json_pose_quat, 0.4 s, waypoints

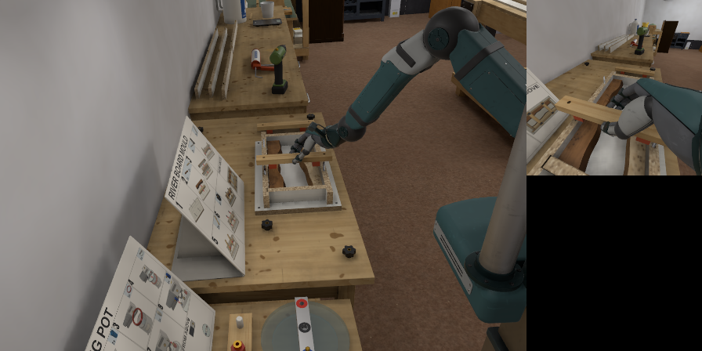R 548 469 81, 0 65 -76, 100 0 1, 26, tips 15 27 124, 24 68 125, 7 68 125. Base. Camera -554 534 732, 84 3 -54, -1 -100 -7
{"arm": {"position": [0.548, 0.469, 0.081], "rotation": [0.243, -0.661, -0.666, -0.245], "gripper": 0.026, "thumb": [0.015, 0.027, 0.124], "index": [0.024, 0.068, 0.125], "middle": [0.007, 0.068, 0.125]}, "base": [0.000, 0.000, 0.000]}

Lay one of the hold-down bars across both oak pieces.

{"arm": {"position": [0.547, 0.469, 0.075], "rotation": [0.243, -0.662, -0.665, -0.246], "gripper": 0.012, "thumb": [0.018, 0.052, 0.116], "index": [0.023, 0.057, 0.122], "middle": [0.006, 0.054, 0.120]}}
